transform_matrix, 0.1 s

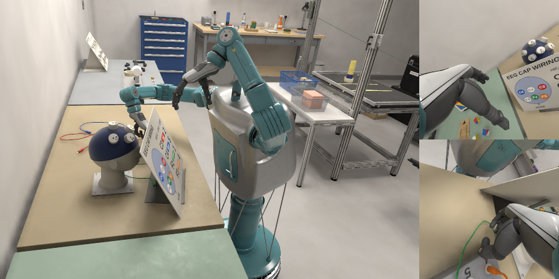R 467 -276 80, 11 -10 -99, -43 89 -13, 16, tips 17 25 106, 17 69 107, 7 43 74. L 428 194 435, 0 0 -100, -100 0 0, 96, tips 15 12 123, 21 -106 124, 4 -106 125. Base. Camera 835 1075 793, -43 -79 -45, -89 44 8
right matrix: -0.897 -0.427 0.113 0.467 -0.438 0.894 -0.095 -0.276 -0.060 -0.135 -0.989 0.080; gripper: 0.016; thumb: 0.017 0.025 0.106; index: 0.017 0.069 0.107; middle: 0.007 0.043 0.074
left matrix: 0.000 -1.000 -0.002 0.428 -1.000 0.000 -0.001 0.194 0.001 0.002 -1.000 0.435; gripper: 0.096; thumb: 0.015 0.012 0.123; index: 0.021 -0.106 0.124; middle: 0.004 -0.106 0.125
base: 0.000 0.000 0.000

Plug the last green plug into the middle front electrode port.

right matrix: -0.843 -0.536 0.047 0.467 -0.538 0.842 -0.033 -0.227 -0.022 -0.053 -0.998 0.058; gripper: 0.017; thumb: 0.017 0.024 0.107; index: 0.016 0.069 0.107; middle: 0.007 0.043 0.073
left matrix: 0.000 -1.000 -0.002 0.428 -1.000 0.000 -0.002 0.194 0.002 0.002 -1.000 0.435
